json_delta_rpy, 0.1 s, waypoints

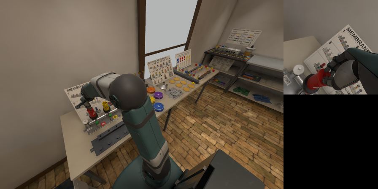R 603 138 186, 1 0 -100, 97 22 1, 8, tips 16 35 124, 24 59 125, 7 57 125. Base. Head -38 41. Camera 7 121 709, 60 -47 -65, -62 -79 0

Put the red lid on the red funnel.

{"arm": {"position": {"x": 0.3, "y": 0.4, "z": -7.8}, "rotation": {"roll": 0.1, "pitch": 0.0, "yaw": 0.1}, "grip": 0.00, "thumb": {"thumb_x": 0.0, "thumb_y": 10.1, "thumb_z": -3.0}, "index": {"index_x": -1.0, "index_y": -3.7, "index_z": -0.8}, "middle": {"middle_x": -0.5, "middle_y": -5.4, "middle_z": -2.4}}, "base": {"forward": -0.1, "left": 0.0, "turn_left": -0.1}, "head": {"pan": 0.4, "tilt": -0.1}}
